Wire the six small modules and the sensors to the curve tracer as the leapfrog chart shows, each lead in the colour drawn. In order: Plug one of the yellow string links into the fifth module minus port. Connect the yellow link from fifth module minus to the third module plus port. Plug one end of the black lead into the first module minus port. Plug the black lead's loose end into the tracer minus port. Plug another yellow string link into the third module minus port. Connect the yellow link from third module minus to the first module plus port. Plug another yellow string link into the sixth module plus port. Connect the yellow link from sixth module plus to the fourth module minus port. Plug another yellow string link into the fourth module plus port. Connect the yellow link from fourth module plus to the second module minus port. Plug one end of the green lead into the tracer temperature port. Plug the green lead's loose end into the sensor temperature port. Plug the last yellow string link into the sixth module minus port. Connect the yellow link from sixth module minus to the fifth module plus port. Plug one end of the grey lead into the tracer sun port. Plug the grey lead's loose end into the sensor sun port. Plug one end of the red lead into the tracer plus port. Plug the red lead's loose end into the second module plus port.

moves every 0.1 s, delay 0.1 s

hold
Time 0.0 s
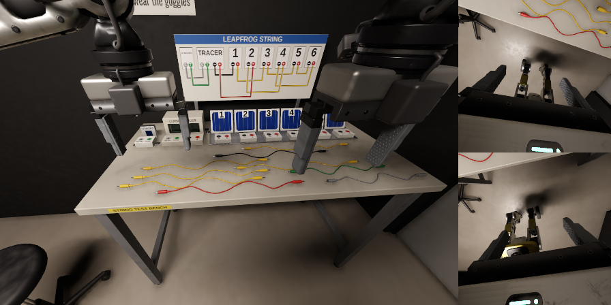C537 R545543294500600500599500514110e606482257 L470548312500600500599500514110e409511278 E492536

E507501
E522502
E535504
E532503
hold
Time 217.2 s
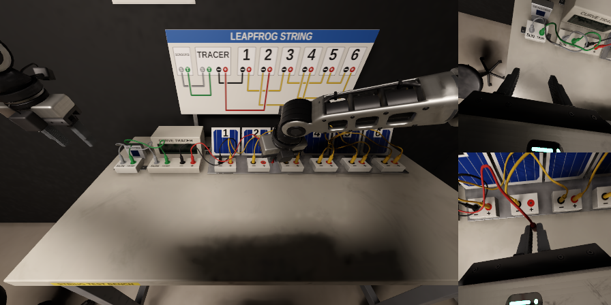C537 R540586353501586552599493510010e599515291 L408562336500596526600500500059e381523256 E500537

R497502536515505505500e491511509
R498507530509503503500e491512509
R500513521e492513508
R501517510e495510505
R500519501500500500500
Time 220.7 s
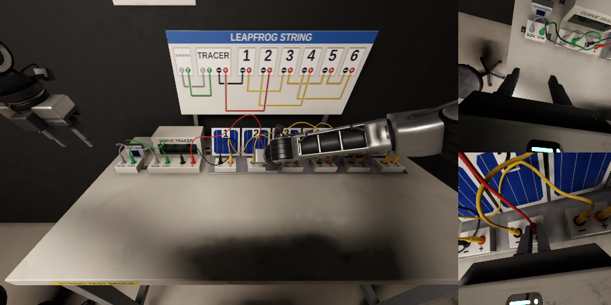C537 R539603370499571570600500501010e593530298 L408562336500596527600500500059e381523256 E500537

R501506498500500500500
R500500499499500500500
R500498500
R500498500500500500500
hold
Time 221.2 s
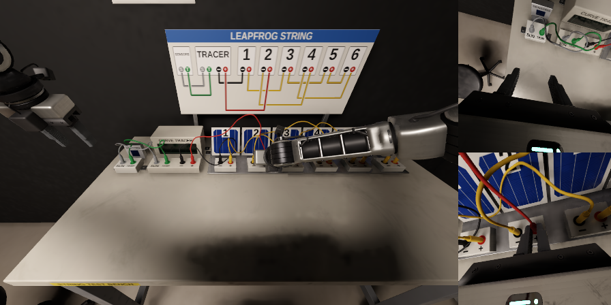C537 R539603369499570572600501501010e594531297 L408562336500596526600500500059e381523256 E500537

hold
R500499500500500500510
R500499500500500500516
R500500499
R500500498
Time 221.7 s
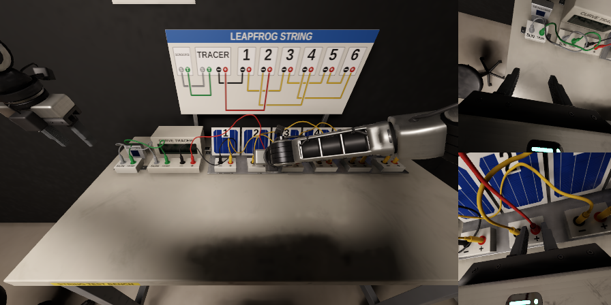C537 R539603369499570572600501501026e594531297 L408562336500596526600500500059e381523256 E500537

R501496494
R501490488
R504483480499500500500e510483492 L500500500
R508478473497500500500e514479488
R517475468494501499500
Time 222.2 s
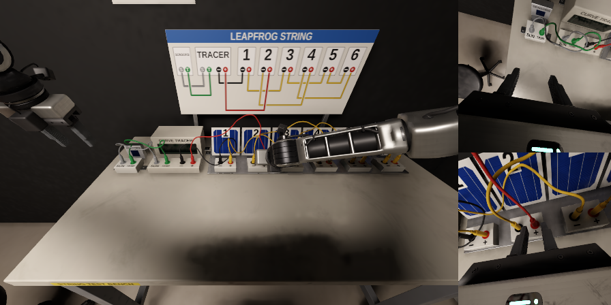C537 R540599364499570571600501501026e597527295 L408562336500596526600500500059e381523256 E500537

R526475465491500499505
R536475466489500500500
R543476469487500500509
R547476475487500500500e537497458
R550476481487500500508e533504459
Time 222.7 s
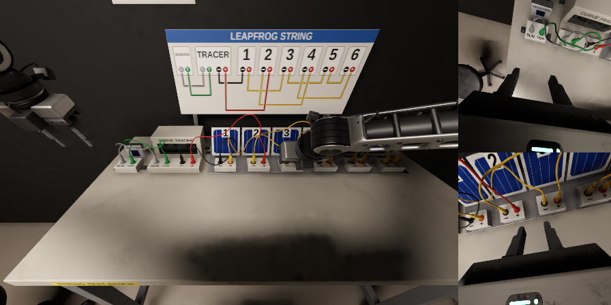C537 R557584346500582558600500501037e617517274 L408562336500596526600500500059e381523256 E500537

R554476485487501500500
R555475488488501500507
R554474488488500500500
R553475488488500500506
R549477489489500500500
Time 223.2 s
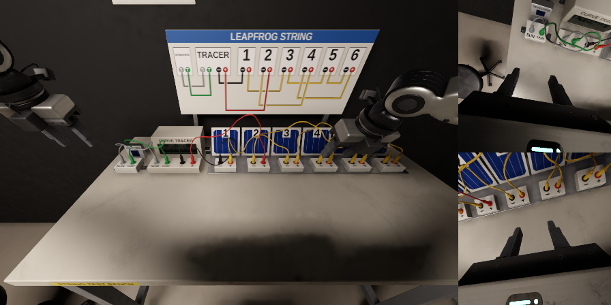C537 R583572339500591541600500500052e627520259 L408562336500596526600500500059e381523256 E500537

R542480491490500499500
R531485494493500499500e501496494
R519491496495500500500
R509496498
hold
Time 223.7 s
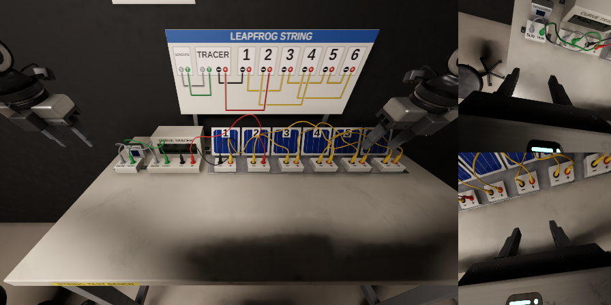C537 R602562334499596527600501500058e629520254 L408562336500596526600500500059e381523256 E500537

hold
hold
hold
hold
hold
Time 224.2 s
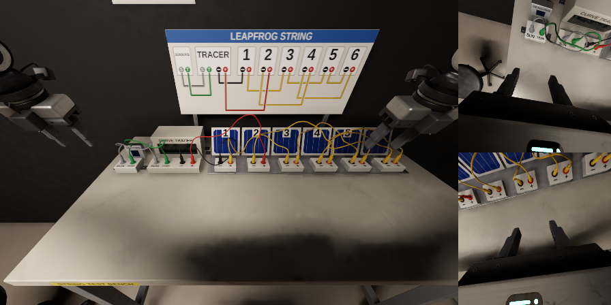C537 R603562334500597526600500500058e629520254 L408562336500596526600500500059e381523256 E500537

hold
hold
hold
hold
hold
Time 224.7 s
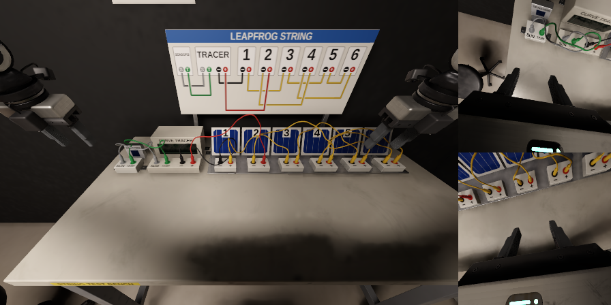C537 R603562334500597526600500500058e629520254 L408562336500596526600500500059e381523256 E500537

done
